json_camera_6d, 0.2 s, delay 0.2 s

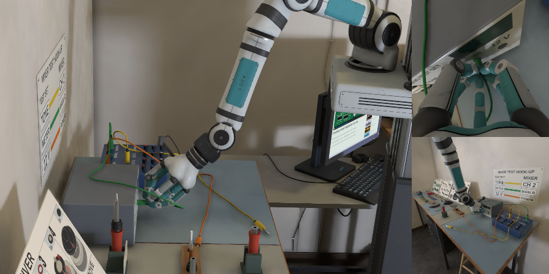R -145 159 1758, -75 65 15, 65 67 36, 12, tips 0 -12 144, 11 -3 143, 9 12 145, -10 11 146, -11 -3 143. Camera 853, 5 -93 -36
{"arm": {"position": [-0.145, 0.159, 1.758], "rotation": [-0.131, -0.370, 0.920, 0.652, 0.667, 0.361], "gripper": 0.012, "thumb": [0.000, -0.012, 0.144], "index": [0.011, -0.003, 0.143], "middle": [0.009, 0.012, 0.145], "ring": [-0.010, 0.011, 0.146], "little": [-0.011, -0.003, 0.143]}}

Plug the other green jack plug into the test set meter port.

{"arm": {"position": [-0.154, 0.156, 1.756], "rotation": [-0.129, -0.370, 0.920, 0.642, 0.676, 0.362], "gripper": 0.000, "thumb": [0.000, -0.013, 0.145], "index": [0.012, -0.004, 0.144], "middle": [0.007, 0.010, 0.145], "ring": [-0.006, 0.009, 0.144], "little": [-0.012, -0.004, 0.144]}}
